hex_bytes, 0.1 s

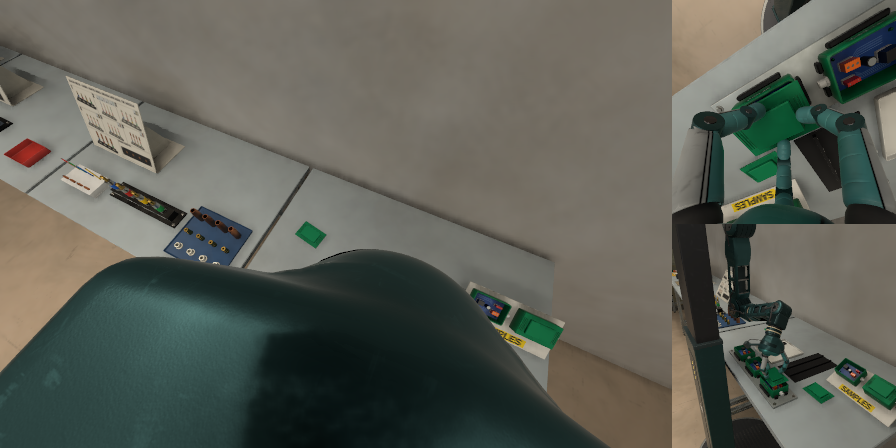R 239 774 -120, -5 100 4, -9 -4 99, 47, tips 0 -34 152, 22 13 150, -31 18 152. Base. Camera 859, 0 90 43, 100 0 0

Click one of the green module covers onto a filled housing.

800800800800800800C8E800800800800800800800800800800800800
